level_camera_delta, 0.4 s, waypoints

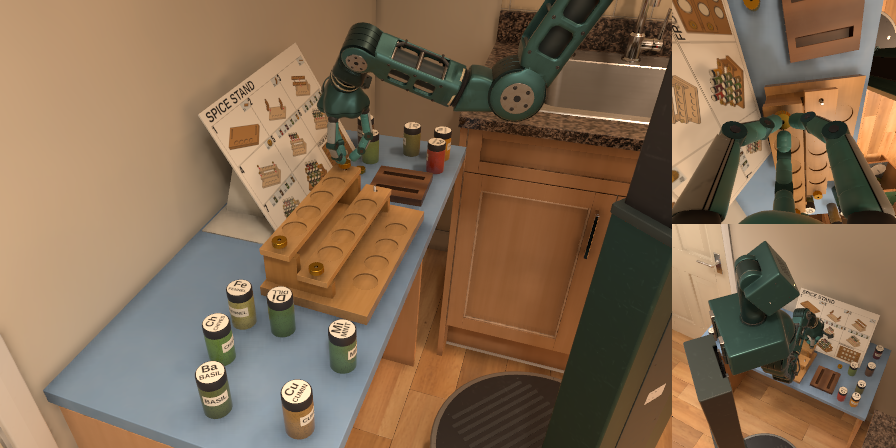R 4 543 1022, 1 100 0, 50 -1 -87, 12, tips 0 -12 153, 14 8 153, -13 7 152. Base. Camera 680, -2 57 82, 100 3 0

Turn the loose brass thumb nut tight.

R500510500500465501500t500500500i500499500m501499500 B501500501
